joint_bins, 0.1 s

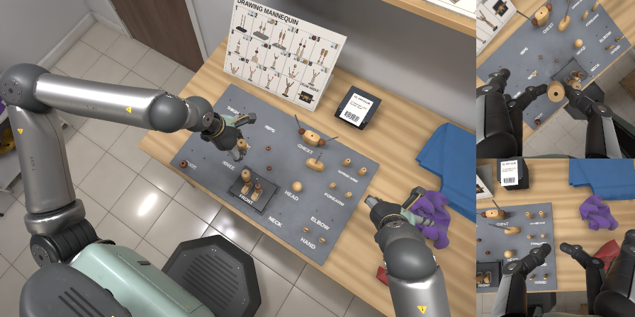R joints 136 63 -120 113 -72 0 -132, 586 -357 266, 51 1 -86, -1 -100 -1, 13, tips 0 -16 144, 23 102 129, 0 15 146, -23 99 132. L joints 132 31 -109 112 -61 22 -140, 526 54 283, 24 -26 -94, -73 -68 0, 23, tips 0 21 144, 23 -78 145, 0 -20 146, -23 -84 143. Torso joints 650. Base. Camera 304 -163 1049, 22 25 -94, 55 -83 -9

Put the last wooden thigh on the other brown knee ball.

128 128 128 128 128 128 128 27 128 128 128 128 128 128 128 128 128 128 128 128 128 124 133 131 130 131 127 17 128 128 128 128 128 128 128 128 128 128 128 128 128 128 128 128
